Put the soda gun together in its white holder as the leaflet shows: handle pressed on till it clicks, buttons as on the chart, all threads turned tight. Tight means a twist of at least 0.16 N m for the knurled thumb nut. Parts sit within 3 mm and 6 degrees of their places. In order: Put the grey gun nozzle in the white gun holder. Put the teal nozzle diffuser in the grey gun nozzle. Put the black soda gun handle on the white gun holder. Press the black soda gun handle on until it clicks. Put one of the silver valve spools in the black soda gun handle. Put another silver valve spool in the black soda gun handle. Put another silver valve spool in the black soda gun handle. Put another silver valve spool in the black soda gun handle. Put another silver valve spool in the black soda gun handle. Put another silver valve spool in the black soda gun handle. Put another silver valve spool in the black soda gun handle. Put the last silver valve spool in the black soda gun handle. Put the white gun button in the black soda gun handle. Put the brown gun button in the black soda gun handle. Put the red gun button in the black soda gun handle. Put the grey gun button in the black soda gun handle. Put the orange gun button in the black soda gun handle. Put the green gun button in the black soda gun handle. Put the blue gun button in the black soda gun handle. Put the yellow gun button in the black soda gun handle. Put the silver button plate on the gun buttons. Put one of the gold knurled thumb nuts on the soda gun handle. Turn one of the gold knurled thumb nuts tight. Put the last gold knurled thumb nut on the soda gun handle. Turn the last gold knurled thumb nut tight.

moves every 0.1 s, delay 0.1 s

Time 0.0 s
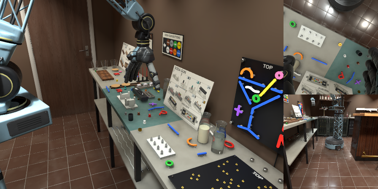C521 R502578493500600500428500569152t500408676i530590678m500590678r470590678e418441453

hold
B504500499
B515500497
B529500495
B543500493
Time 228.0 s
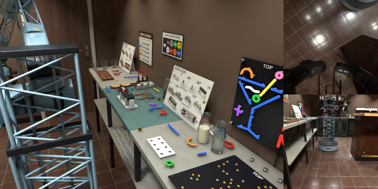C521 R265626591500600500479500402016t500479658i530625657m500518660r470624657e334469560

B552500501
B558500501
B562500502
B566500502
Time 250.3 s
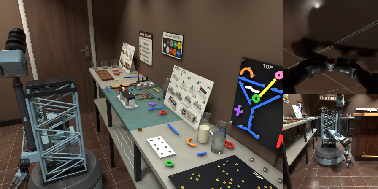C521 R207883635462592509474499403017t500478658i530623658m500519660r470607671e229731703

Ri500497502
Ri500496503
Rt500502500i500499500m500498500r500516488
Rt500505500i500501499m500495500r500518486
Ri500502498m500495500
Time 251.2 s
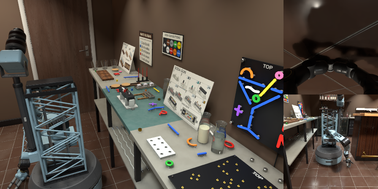C521 R207883635462592509474499404007t500483658i530624658m500514661r470624658e229731703

Rt500501498i500497503m500495497r500496503
Ri500493506r500493506
Rt500503499m500495498r500492506
Rt500504498i500491507m500494497r500492506
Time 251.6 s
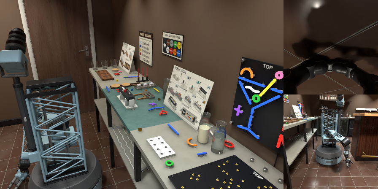C521 R207883635462592509474499404007t500482658i530625657m500513660r470618662e229731703

Rr500492506
Ri500493506r500492505
Ri500493506r500492505
R501499500r500492505
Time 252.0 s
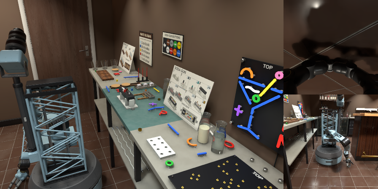C521 R207883635462592509474499404007t500482658i530624657m500513660r470608669e229731703

R501494500r500492505
R501489500504498499500i500493506r500492505
R500485500i500492506r500494503
R499482500503499500500i500492506m500495498r500498501
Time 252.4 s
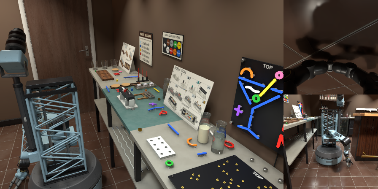C521 R207879635463592511475502403007t500482658i530617663m500513660r470599675e227727701

R500481501t500502499i500492506m500497499r500502499
R500487500i500492505r500506497
Ri500497502r500507495
Rr500507495
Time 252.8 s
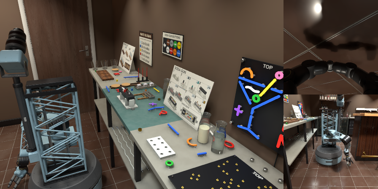C521 R207874635462592513475503403007t500482658i530608670m500513660r470603673e227722701

hold
R501499503501500499500i500501499r500505497
R504494519504501496500
R508487536507502493500
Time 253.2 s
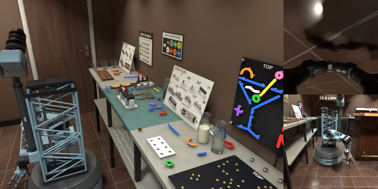C521 R208873640466592516475508404007t500482658i530609669m500513660r470609668e226720701

R511482545508502491500
R512481547508503490500
R513479547507504489500t500503499i500498501m500496498r500498501
R514478546507504489500i500496502m500495498r500496503
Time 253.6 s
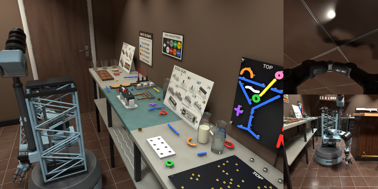C521 R213866657477594526473520406007t500482658i530609669m500513660r470609668e227704701

R516481545507505489500t500504498i500494504m500495497r500494504
R517485544506505489500i500492504m500494497r500492504
R517486544506506489500i500492504r500493504
R518484544505506489500i500493503r500494503
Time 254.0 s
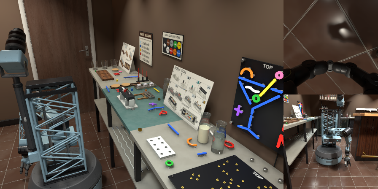C521 R220859675493593535471532410007t500483658i530600673m500513660r470601673e229690701

R519483542504507489500i500495503r500495503
R521481542503508489500
R521479539503508489500
R522477539502508489500i500498501r500498501
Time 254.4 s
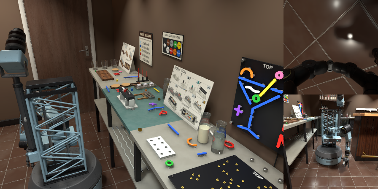C521 R228851692510591539468540414007t500483658i530596676m500513660r470596676e233678700

R522476537501509490500
R523475536500510491500
R522473534499511491500
R522471533498512492500
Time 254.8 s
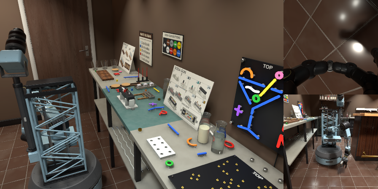C521 R238841706526589537462545419007t500483658i530595676m500513660r470595676e240668703

R520470529497512493500e532477518
R519470527497512495500
R516471525497512496500
R514471523496513498500
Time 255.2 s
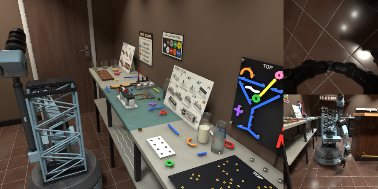C521 R246829717538588528452545424007t500483658i530595676m500513660r470595676e253658710

R511471521495512499500
R510470521496512501500
R506471519496512502500
R505470519496512504500e541481511
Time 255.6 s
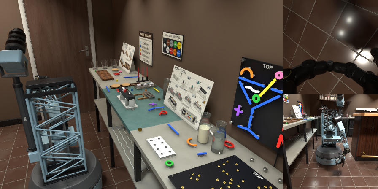C521 R249817725541590516439540431007t500483658i530595676m500513660r470595676e268649715

R503470519496512505500
R501469520496512506500
R498469521497511508500
R497468522498510509500
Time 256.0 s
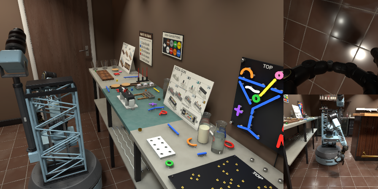C521 R249804733534594505426530440007t500482658i530595676m500513660r470595676e285640717

R495468523498510510500
R494466524499510511500
R493465526500510512500
R493463527501509512500
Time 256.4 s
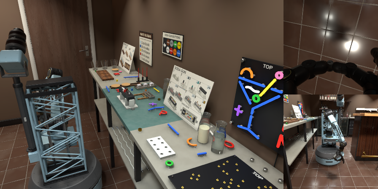C521 R246790742520598500414517451007t500482658i530595676m500513660r470595676e300632715

R493463529502509513500
R494464528503508512500e534485492
R496477518502505508500e522492496
R499491507
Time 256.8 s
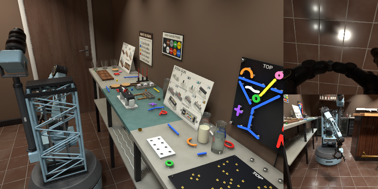C521 R244777753505600502408505461007t500482658i530595676m500513660r470595676e312626712

hold
Rt500503498i500502499m500496498r500502499
R500501500t500502499i500507496m500497499r500506496
Ri500510495r500510495
R500501500i500511494r500510494
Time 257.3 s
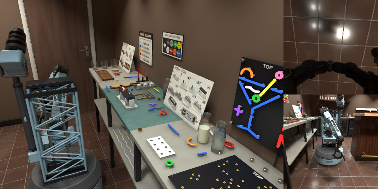C521 R243777753504600502408505461007t500482658i530599674m500513661r470598674e312626712

R500501500i500508496m500497498r500508495
hold
Ri500503498r500504498
hold
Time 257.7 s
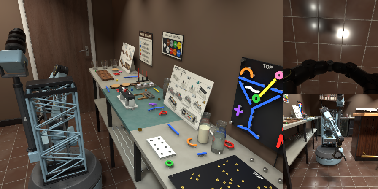C521 R243777753504600502408505461007t500482658i530608669m500513660r470608669e312626712

hold
R500499500
R500497500e500497500
R500493500e500493500
R500490500e500490500
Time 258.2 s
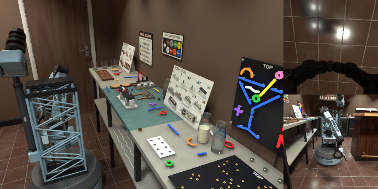C521 R243776753504600502408505461007t500482658i530609668m500513660r470610668e312625712

R500487500e500487500
R500484500e500483501
R500480500e500480501
R500477500e500478500
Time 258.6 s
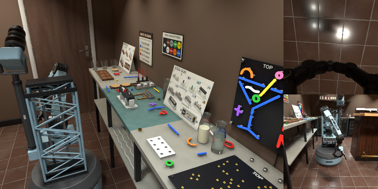C521 R243770753504600502408505461007t500482658i530609668m500513660r470610668e312618713

R500474500e501476498
R500473500e501475497
R500475500e501477498
R500478500e501479500
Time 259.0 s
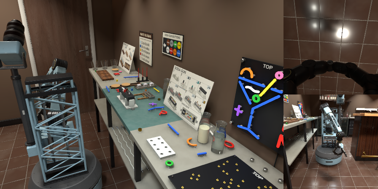C521 R243760753504600502408505461007t500482658i530609668m500513660r470610668e313608712

R500479500e500479501
R500479500e500478501
R500477500e500477500
R501478500e500478500
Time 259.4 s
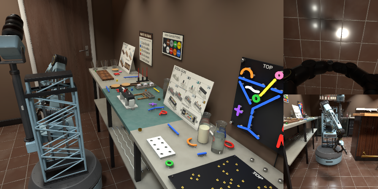C521 R243751753504600502408505461007t500482658i530609668m500513660r470610668e313599712

R500478500e500478500
R500479500e500479500
R500479500e500479500
R500478500e500478500
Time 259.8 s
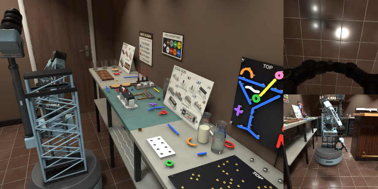C521 R243742753504600502408505461007t500482658i530609668m500513660r470610668e313590712

R500478500e500478500
R500479500e500478500
R500478499e500478500
R500477499e500478500
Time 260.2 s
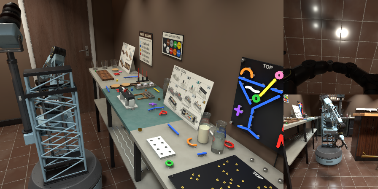C521 R243733753504600502408505461007t500482658i530609668m500513660r470610668e313581712

R500478500e500478500
R500480500e500479501
R500477500e500478500
R500477500e500478500
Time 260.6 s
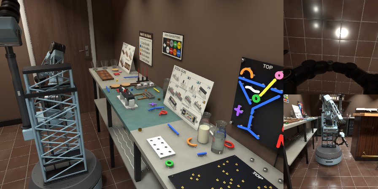C521 R243724753504600502408505461007t500482658i530609668m500513660r470610668e313572712

R500478500e500478500
R500478500e500478500
R500478500e500478500
R500477500e500478500
